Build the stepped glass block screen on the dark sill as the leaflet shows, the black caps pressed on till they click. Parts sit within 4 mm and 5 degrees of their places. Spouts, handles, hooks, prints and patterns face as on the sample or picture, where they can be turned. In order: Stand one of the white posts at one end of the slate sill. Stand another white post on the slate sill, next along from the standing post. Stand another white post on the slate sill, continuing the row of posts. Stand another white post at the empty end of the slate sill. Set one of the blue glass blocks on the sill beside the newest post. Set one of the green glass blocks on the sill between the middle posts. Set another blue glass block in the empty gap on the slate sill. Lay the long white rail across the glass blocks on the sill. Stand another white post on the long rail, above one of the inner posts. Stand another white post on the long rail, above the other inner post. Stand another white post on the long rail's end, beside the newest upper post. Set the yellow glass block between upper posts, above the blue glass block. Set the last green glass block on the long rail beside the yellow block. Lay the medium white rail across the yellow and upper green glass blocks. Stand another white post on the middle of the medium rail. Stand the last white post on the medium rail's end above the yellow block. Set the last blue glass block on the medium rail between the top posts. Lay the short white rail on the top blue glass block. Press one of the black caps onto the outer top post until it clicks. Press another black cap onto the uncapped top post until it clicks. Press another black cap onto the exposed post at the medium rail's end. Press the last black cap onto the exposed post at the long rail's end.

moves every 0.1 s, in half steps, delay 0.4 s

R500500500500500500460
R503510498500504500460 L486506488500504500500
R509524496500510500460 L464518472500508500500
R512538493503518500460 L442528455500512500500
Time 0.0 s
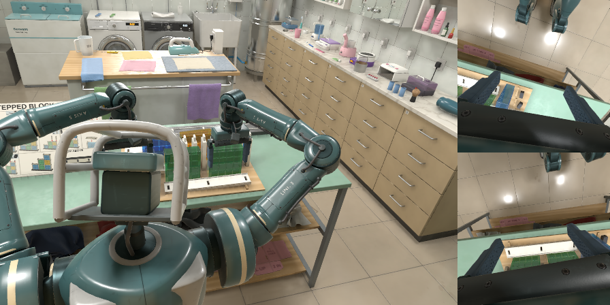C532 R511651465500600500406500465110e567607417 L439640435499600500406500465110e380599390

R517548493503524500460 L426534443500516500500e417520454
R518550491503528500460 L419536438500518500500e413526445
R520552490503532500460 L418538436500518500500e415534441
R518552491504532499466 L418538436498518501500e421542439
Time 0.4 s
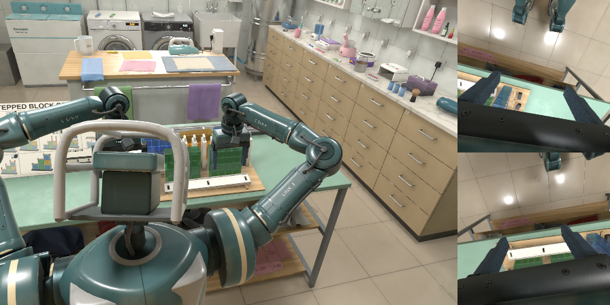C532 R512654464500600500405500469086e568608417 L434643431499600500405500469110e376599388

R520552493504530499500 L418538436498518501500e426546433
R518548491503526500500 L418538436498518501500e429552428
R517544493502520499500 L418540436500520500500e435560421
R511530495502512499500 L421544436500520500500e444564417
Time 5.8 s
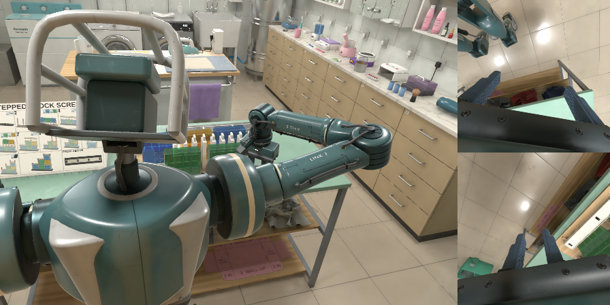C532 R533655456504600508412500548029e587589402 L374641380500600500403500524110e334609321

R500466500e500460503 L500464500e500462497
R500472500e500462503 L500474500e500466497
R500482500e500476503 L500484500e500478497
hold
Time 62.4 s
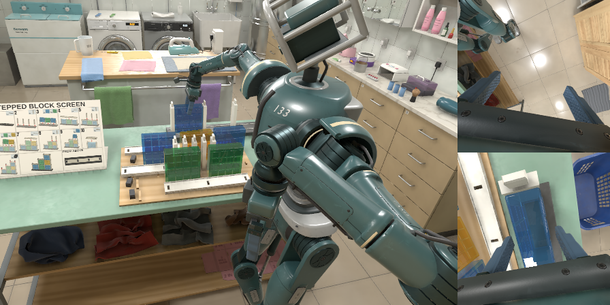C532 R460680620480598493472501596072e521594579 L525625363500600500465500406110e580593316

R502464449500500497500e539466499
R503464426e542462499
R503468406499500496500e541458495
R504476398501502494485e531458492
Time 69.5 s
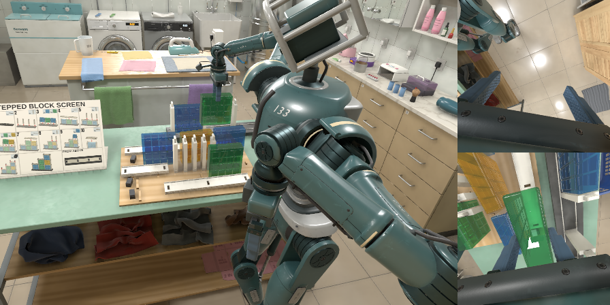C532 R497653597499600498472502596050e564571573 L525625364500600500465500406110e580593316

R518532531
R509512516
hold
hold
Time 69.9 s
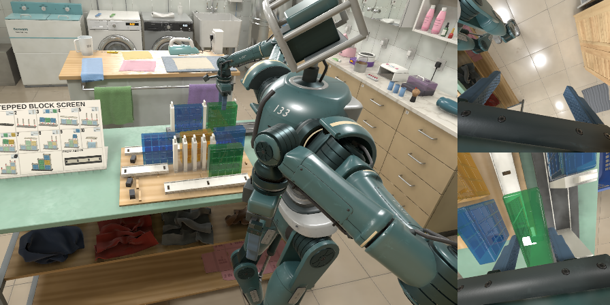C532 R503668609500600498472502596050e561578576 L525625364500600500465500406110e580593316

hold
hold
hold
hold
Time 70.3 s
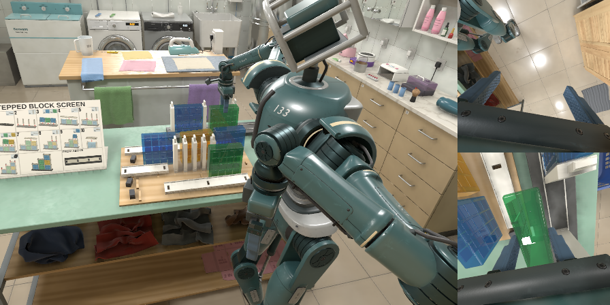C532 R505674614500600498472502596050e560581577 L525625364500600500465500406110e580593316

R500490497
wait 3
R497502510
R493510520
R492510523
R493502520
R495496516
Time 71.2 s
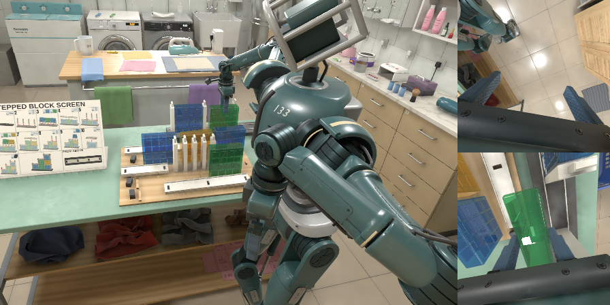C532 R505673614500600498472502596050e560581577 L525625364500600500465500406110e580593316

R496494515
R498492514
R497492512
hold
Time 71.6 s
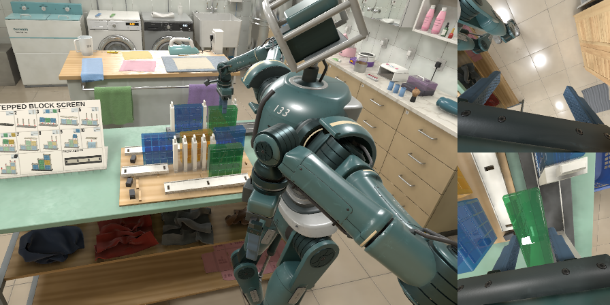C532 R504677618500600498472502596050e556584579 L525625364500600500465500406110e580593316

hold
hold
R499490508
R495492521
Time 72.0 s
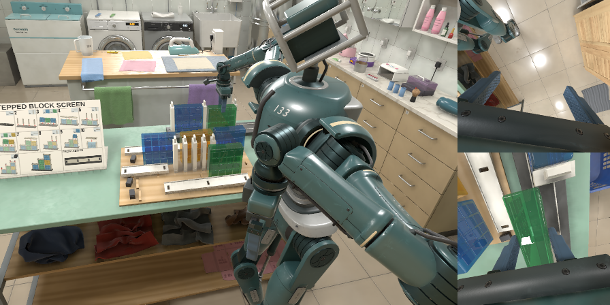C532 R503677622500600498472502596050e553585579 L525625364500600500465500406110e580593316

R491492529
R491492532
R493492528
R495492524
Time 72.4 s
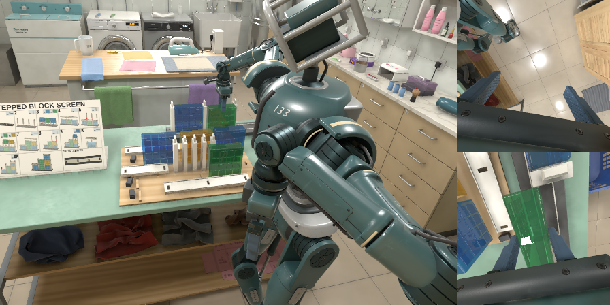C532 R502677623500600498472502596050e553586580 L525625364500600500465500406110e580593316

R495492516
R497494510
R500496503
R502498499
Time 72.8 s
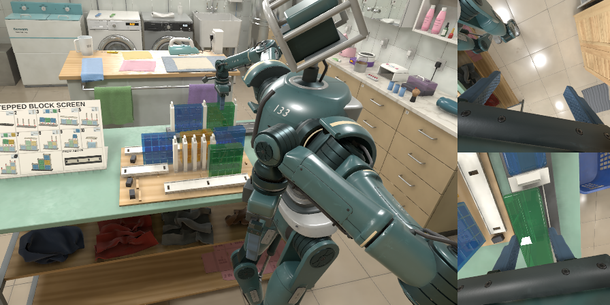C532 R500677629500600498472502596050e547589581 L525625364500600500465500406110e580593316

R502502499
R502502499
R500498500
hold
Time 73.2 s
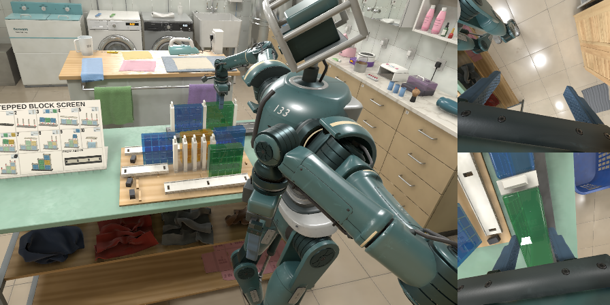C532 R499678632500600498472502596050e545590581 L525625364500600500465500406110e580593316

hold
R500492500
hold
hold
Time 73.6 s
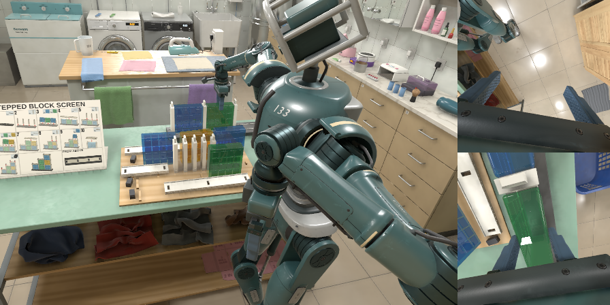C532 R500679632500600498472501596050e544591581 L525625363500600500465500406110e580593316

hold
R500500497500500500512
hold
R500502497
R500504500
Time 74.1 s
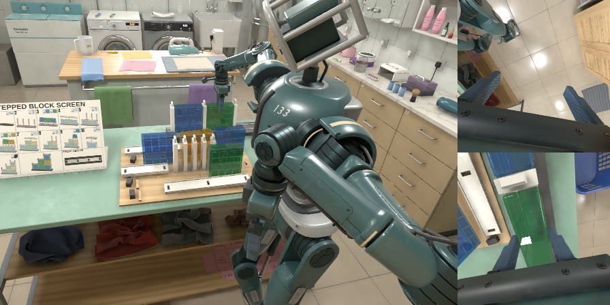C532 R500679632500600498471502596050e544591581 L525625364500600500465500406110e580593316

R500502500
R500484500
R500466500
R502460499
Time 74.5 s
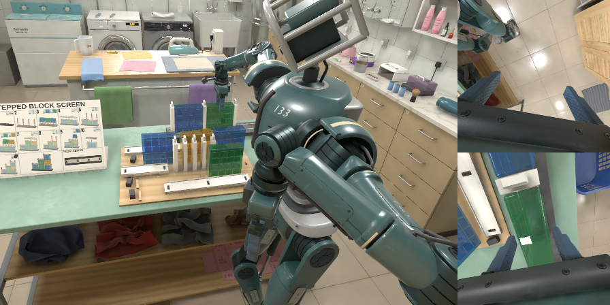C532 R500679632500600498472501596062e544591581 L525625363500600500465500406110e580593316

R501460494
R497466485
R491474472
R486480451
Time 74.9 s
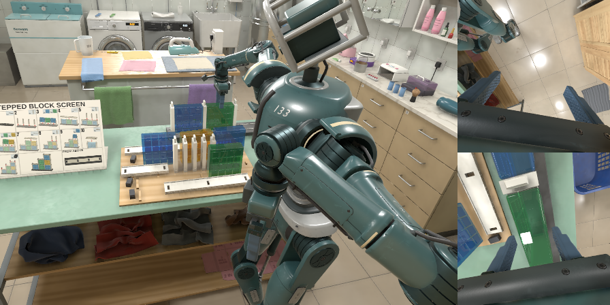C532 R499676632500600498471502596062e545589581 L525625363500600500465500406110e580593316

R482484431500500500510e533478491
R478488419
R478492412498498501500
R480496423
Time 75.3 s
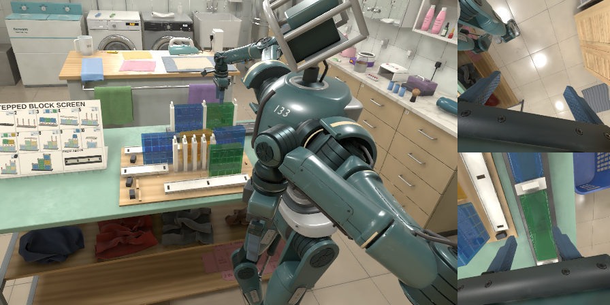C532 R499668627500600498472501596062e549585580 L525625363500600500465500406110e580593316

R483498440500498500500
R490498465
R498500487
hold
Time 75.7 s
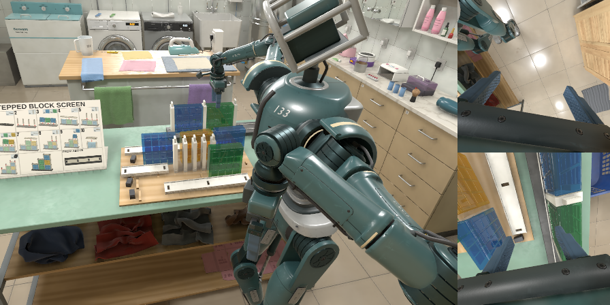C532 R495666609500600498471502596072e555580578 L525625363500600500465500406110e580593316

hold
hold
hold
R498500501
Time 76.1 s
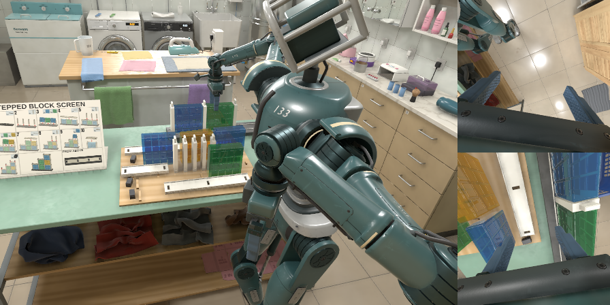C532 R493665603500600499470501595072e556577577 L525625363500600500465500406110e580593316

R497502502
hold
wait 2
B497500500
B487500500
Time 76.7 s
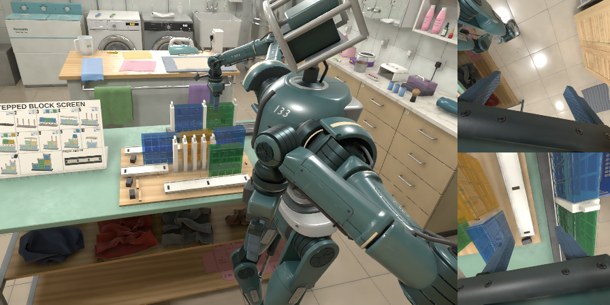C532 R493666603500600498470501595072e556578577 L525625363500600500465500406110e580593316

B473499500
B458498500
B448498499
B446499499
B450499500
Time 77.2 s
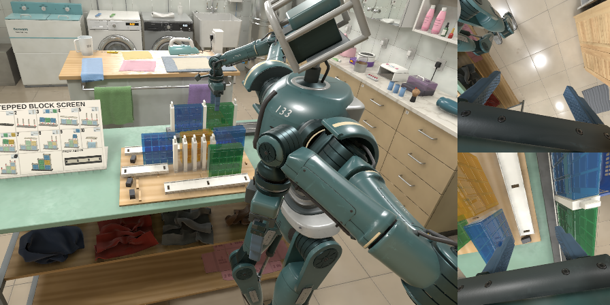C532 R494666604500600499470501595072e558578578 L527625364500600500465500406110e582593317

B461499500
B475499500
hold
hold
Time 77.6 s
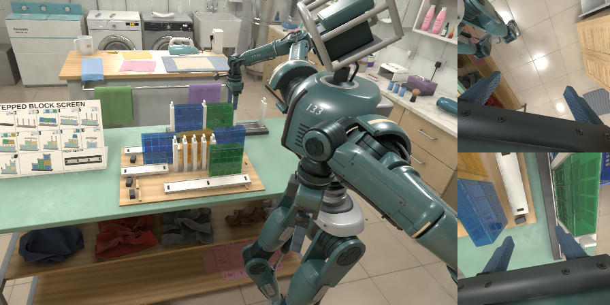C532 R515666610500600498470501595072e578578584 L547625370500600500464500407110e602593322

R495500496 B500500500
R493504480
R489506461
R477510438
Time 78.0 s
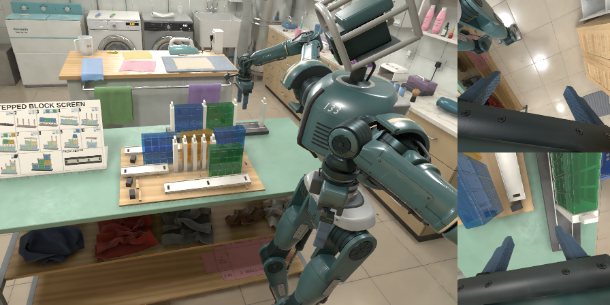C532 R527666613499600498470501595072e590578587 L559625373499600500465499407110e614593326

R467514418
R466518410500498500500
R465520409e473510507
R466522413e470518510
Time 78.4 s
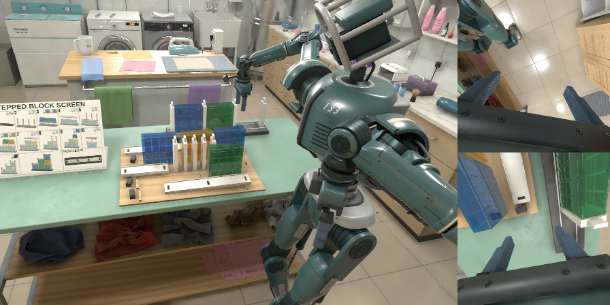C532 R525666607499600499470501596072e589577587 L559625373499600500464500407110e614593326

R467522418500498500500
R474518435
R482512456
R491506477
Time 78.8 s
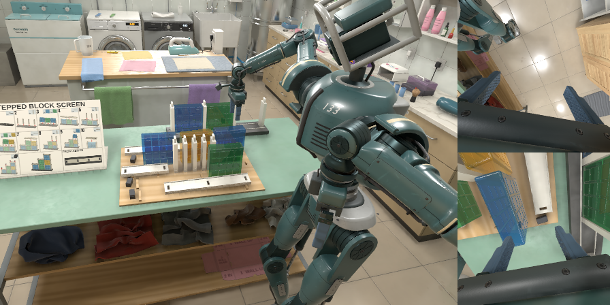C532 R518670588500600499469501595072e585577588 L559625373500600500465500407110e614593326

hold
hold
hold
hold
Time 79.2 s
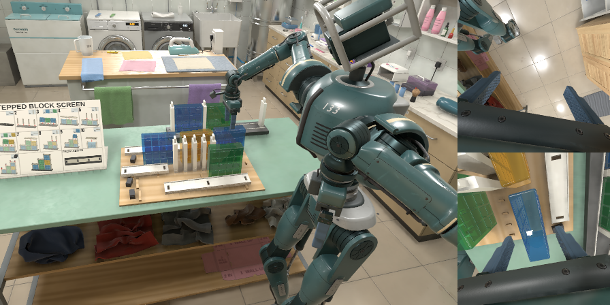C532 R513673575500600499469501595072e578580589 L559625373500600500464500407110e614593326

R501516502
R501532502
R501544502
R500548500
R500540500
R502528499500500500460
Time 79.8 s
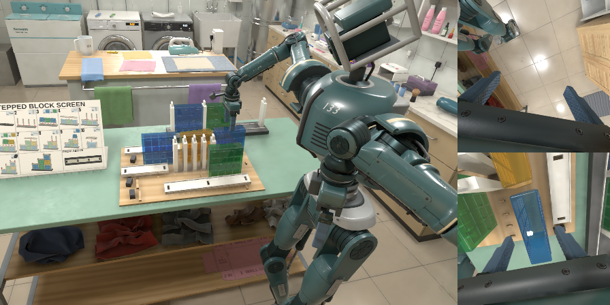C532 R513676575500600499469501595072e577581589 L559625373500600500465500407110e614593326

R500516500500500500460
R500508500500500500460
R500502500500500500460
R500500500500500500460
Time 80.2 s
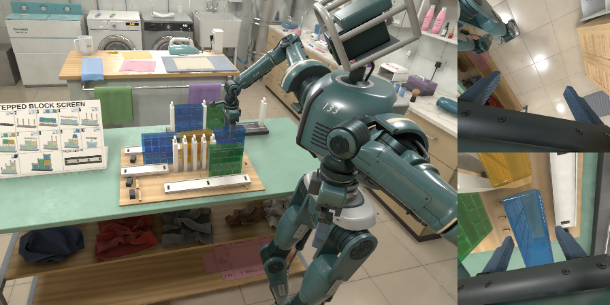C532 R513685575500600499469501595072e572583590 L559625373500600500465500407110e614593326

R500500500500500500490
R500500500500500500490
R500500500500500500490
hold
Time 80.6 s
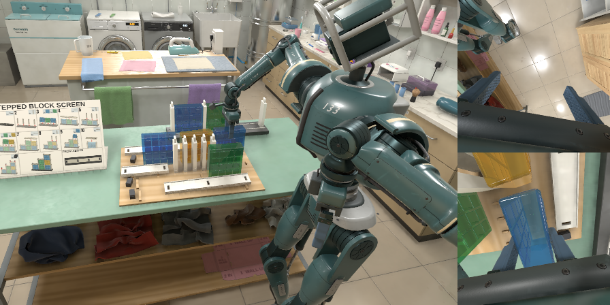C532 R514686575500600499469501595050e571584590 L559625373500600500465500407110e614593326

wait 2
R500478500
R500452500
R497418500e544480495
R499390498e551478492
R499380498e550478490
R501384502
R506402508
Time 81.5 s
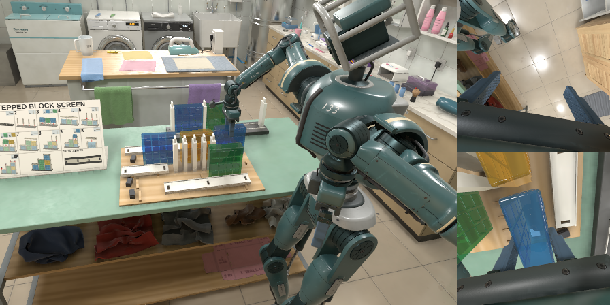C532 R514682575501600499469502595050e573582590 L559625373500600500464500407110e614593326

R513422518
R532454544
R549480570
R560506585500502500500e550494483
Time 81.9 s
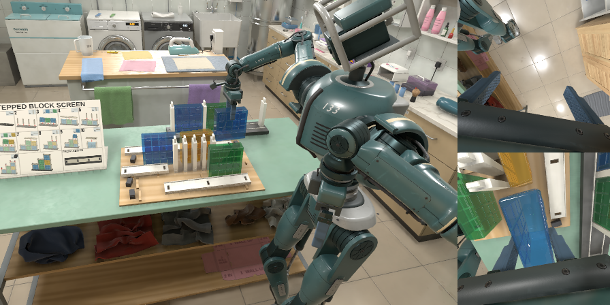C532 R514660575501600499469501595050e583578588 L559625373500600500465500407110e614593326

R560522585e541504488
R560536585502502499500
R555542581
R552550581502502499500
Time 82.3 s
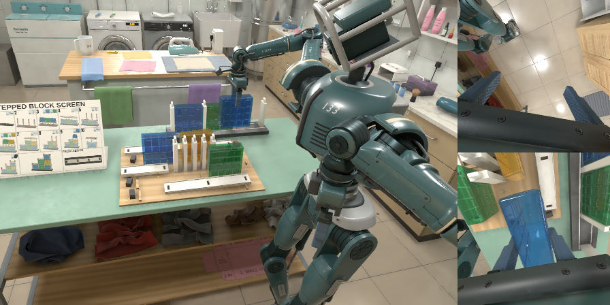C532 R520650585500600498469502595050e593574585 L559625373500600500464500407110e614593326

R547552577
R544554574500502500500
R543550568
R535538554502502499500
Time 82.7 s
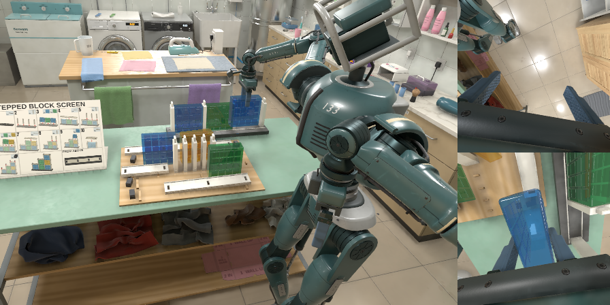C532 R530658601500600498470502595050e599576584 L559625373500600500465500407110e614593326

R523524535
R510508517
hold
hold
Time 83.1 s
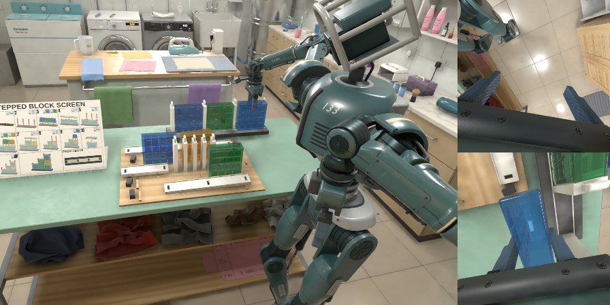C532 R541673620499600498471502596050e598581585 L559625373500600500464500407110e614593326

hold
hold
hold
hold
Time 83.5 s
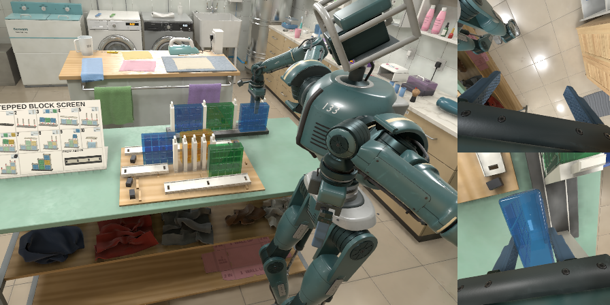C532 R544677625500600498471502596050e596584586 L559625373500600500465500406110e614593326

R502490496
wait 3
R497504510e492514506
R493514520e484522509
R491512524
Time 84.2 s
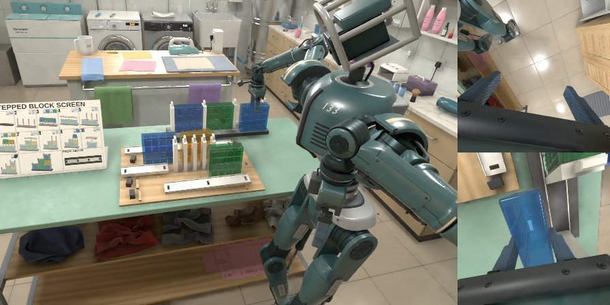C532 R544677625500600498471502596050e597583586 L559625373500600500465500407110e614593326

R492504523
R496498518
R498494514
R497492512
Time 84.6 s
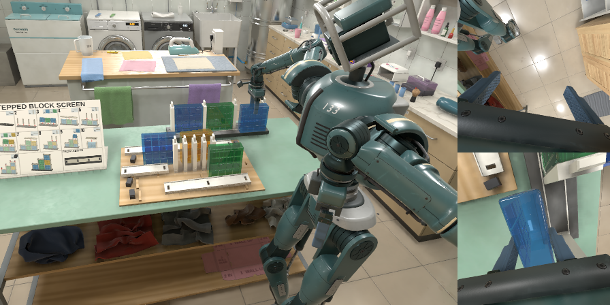C532 R544679626500600498471502596050e595586587 L559625373500600500464500407110e614593326

R495492511
R498492507
hold
hold
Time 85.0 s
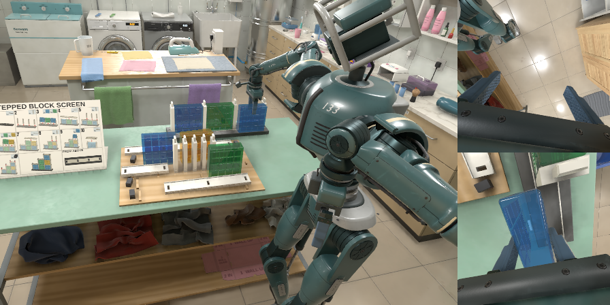C532 R542681631500600498471502596050e591588588 L559625373500600500464500407110e614593326

hold
R499490508
R495490521
R491492529
R491492532
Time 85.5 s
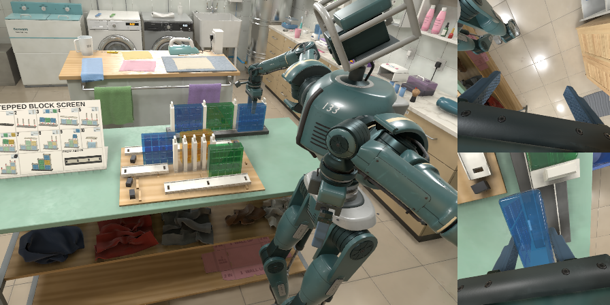C532 R541681633500600498471501596050e590589589 L559625373500600500465500407110e614593326

R493492530
R495492524
R496492515
R496494508
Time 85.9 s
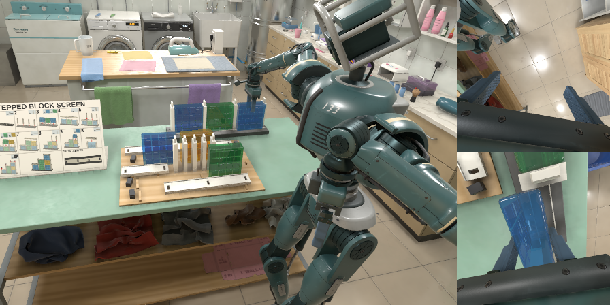C532 R540681637500600498471502596050e587591590 L559625373500600500465500407110e614593326

R500496503
R500500500
R502502499
R500502497
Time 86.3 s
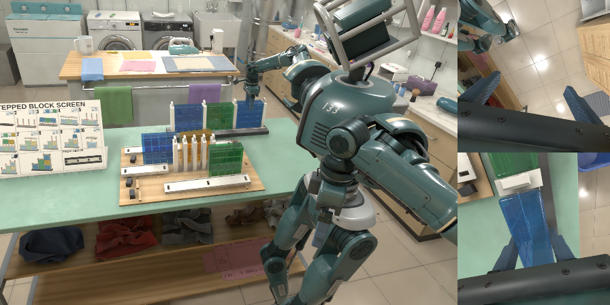C532 R538681643500600499471501596050e582593591 L559625373500600500465500407110e614593326

hold
hold
R500496500
hold
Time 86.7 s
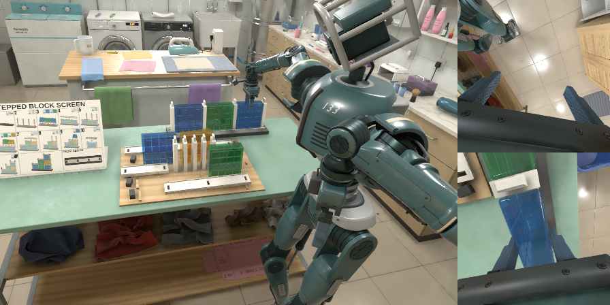C532 R538683643500600499471501596050e581594591 L559625373500600500465500407110e614593326

hold
R500492500
hold
hold
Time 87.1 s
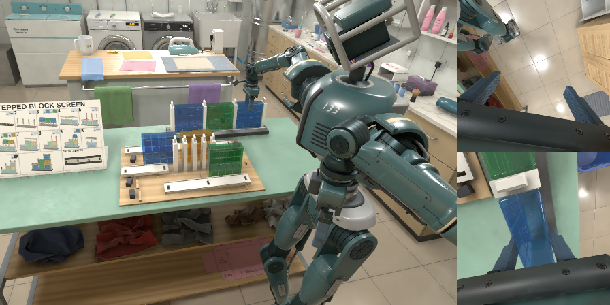C532 R538683643500600499471501596050e580594591 L559625373500600500465500407110e614593326

hold
R502498499500500500522
R502500499
R499504498500500500500
R497506500
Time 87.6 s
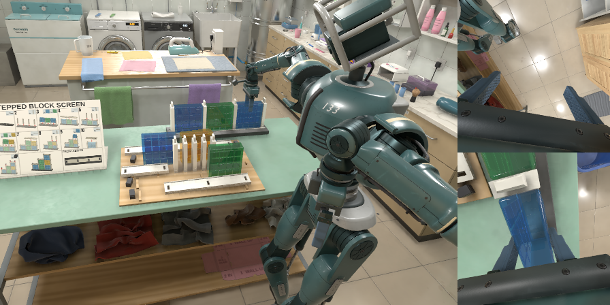C532 R538683643500600499471501596050e580594591 L559625373500600500465500407110e614593326

R500502500
R502484499
R502462499
R500448500
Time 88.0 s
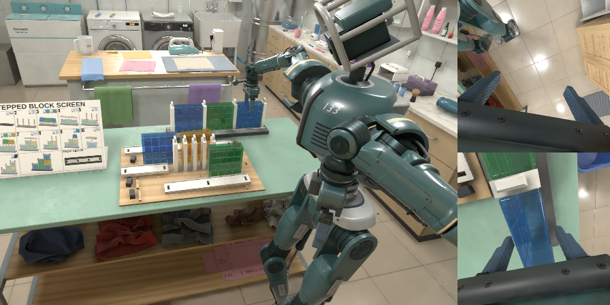C532 R538683643500600499471501596072e580594591 L559625373500600500465500407110e614593326

R500442500
R494450495
R486462488
R472470476
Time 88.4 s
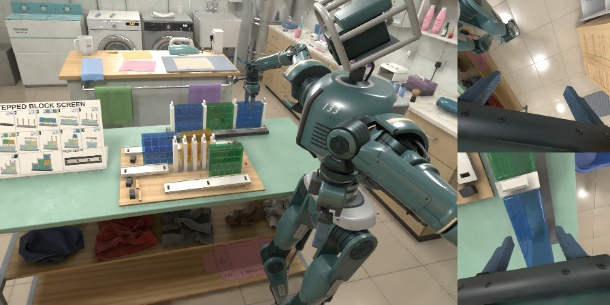C532 R538678643500600499471501596072e582593590 L559625373500600500465500407110e614593326

R457472462e506492498
R442474448
R429478438500502503496
R422488431498502504500
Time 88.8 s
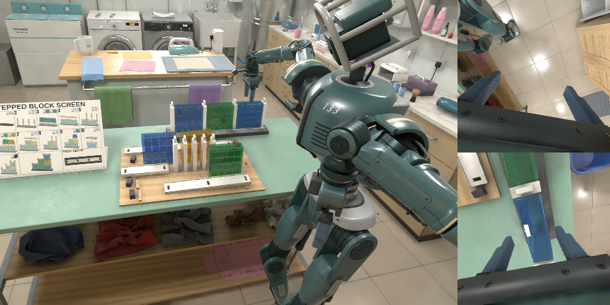C532 R536668641500600499471501596072e585588590 L559625373500600500465500407110e614593326

R417496432498500507500
R415508436498500507500
R414516437498500507500
R415526438498500507500e455522506
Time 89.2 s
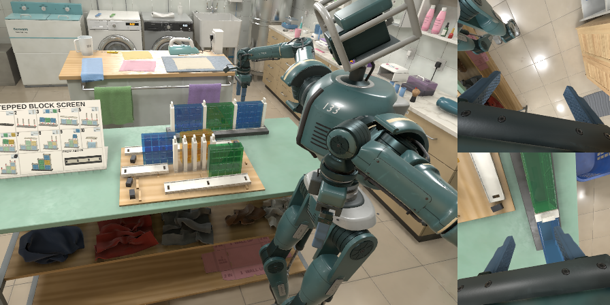C532 R523663629499600499472501596068e584585589 L559625373500600500465500407110e614593326

R416532443498500507500e451526504
R415538446499500508500e448522501
R417542447497502510500e444524499
R419546450497502510500
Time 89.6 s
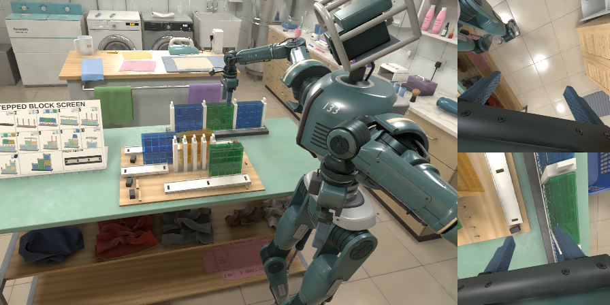C532 R505665615494600497472501596068e577586590 L559625373500600500465500407110e614593326

R419548450499500508500
R420550452499500508500
R420552452499500508500
R421554454499500508500
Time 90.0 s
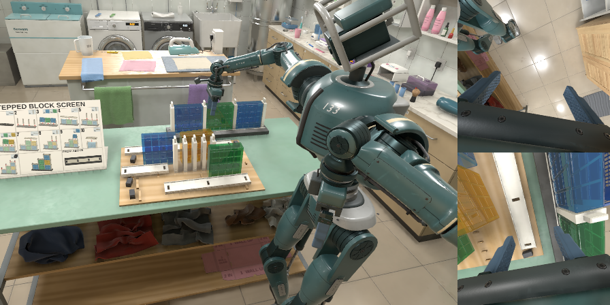C532 R487673602488599496473501596068e565592591 L559625373500600500465500407110e614593326

R425556456499500508500
R430560459498502507500
R438562463499502506500
R461558477499500506500
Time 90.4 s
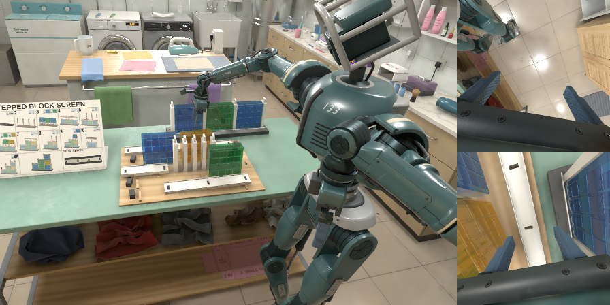C532 R470684591482598494473500596068e550598588 L559625373500600500465500407110e614593326

R486548491
R498528501
R500512500
hold
